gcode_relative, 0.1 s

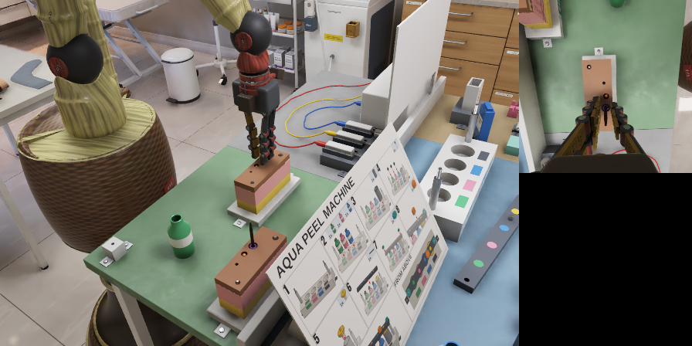R 502 -60 1006, 0 0 -100, -94 35 0, 19. Base. Camera 743 -865 1569, -24 77 -60, 97 24 -7

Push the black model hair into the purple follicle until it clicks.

G91 G1 X-0.1 Y-0.1 Z6.4 A0.0 B0.0 C0.0 S23.6
